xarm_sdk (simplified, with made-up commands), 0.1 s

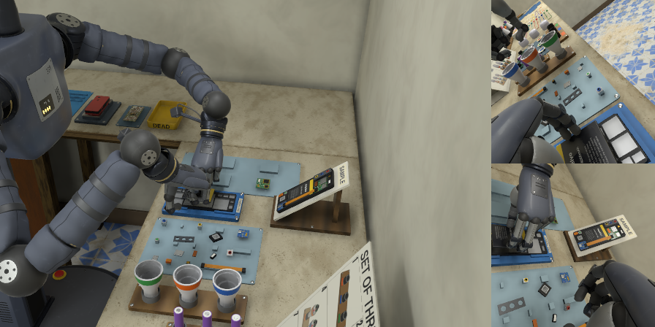R 499 -188 945, 0 0 -100, 71 71 0, 16, tips 17 25 106, 17 69 107, 6 44 74, -10 40 66, -21 39 59. L 482 7 852, -5 -6 -100, 0 100 -6, 45, tips 14 -17 124, 23 -76 125, 6 -78 125, -10 -42 56, -22 -41 51. Base. Camera 714 -1049 1644, -9 83 -55, 99 13 3
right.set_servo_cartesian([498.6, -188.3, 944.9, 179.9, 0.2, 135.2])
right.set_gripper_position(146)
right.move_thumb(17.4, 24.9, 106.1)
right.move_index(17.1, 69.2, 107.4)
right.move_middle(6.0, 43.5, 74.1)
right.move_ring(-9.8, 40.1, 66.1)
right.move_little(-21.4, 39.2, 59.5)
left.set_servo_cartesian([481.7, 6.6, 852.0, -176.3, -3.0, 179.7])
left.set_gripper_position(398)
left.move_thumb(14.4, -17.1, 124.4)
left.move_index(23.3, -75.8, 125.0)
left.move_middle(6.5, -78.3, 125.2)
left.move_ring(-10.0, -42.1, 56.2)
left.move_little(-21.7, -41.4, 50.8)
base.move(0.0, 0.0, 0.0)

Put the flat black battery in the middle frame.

right.set_servo_cartesian([498.6, -188.4, 944.8, 179.9, 0.2, 135.2])
right.set_gripper_position(147)
right.move_thumb(17.5, 24.8, 106.1)
right.move_index(17.1, 69.3, 107.4)
right.move_middle(6.0, 43.6, 74.5)
right.move_ring(-9.9, 40.2, 66.2)
right.move_little(-21.1, 39.2, 59.8)
left.set_servo_cartesian([482.5, 5.9, 847.3, -176.3, -3.0, 180.0])
left.set_gripper_position(268)
left.move_thumb(16.0, -31.0, 122.3)
left.move_index(22.6, -70.5, 124.3)
left.move_middle(6.3, -70.4, 123.2)
left.move_ring(-10.5, -41.6, 56.8)
left.move_little(-21.4, -41.4, 50.8)
